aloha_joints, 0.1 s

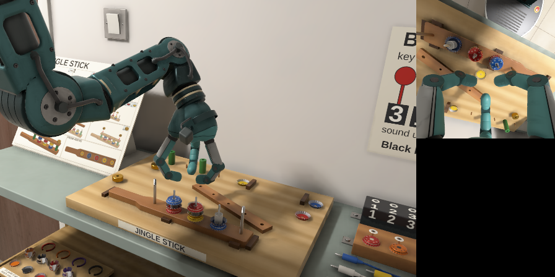R joints 7 11 95 -41 -104 -103, 424 -109 97, -4 1 -100, 10 100 1, 35, tips 0 -26 136, 22 13 137, -22 13 137. Torso joints 800. Base. Camera -133 -460 414, 82 46 -33, 50 -86 5
[0.116, 0.196, 1.666, -0.712, -1.809, -1.799, 0.23, 0.000, -0.026, 0.136, 0.022, 0.013, 0.137, -0.022, 0.013, 0.137, 0.800, 0.000, 0.000, 0.000]

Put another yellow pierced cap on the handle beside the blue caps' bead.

[0.121, 0.249, 1.532, -0.714, -1.853, -1.627, 0.24, 0.000, -0.026, 0.136, 0.022, 0.013, 0.137, -0.022, 0.013, 0.137, 0.800, 0.000, 0.000, 0.000]
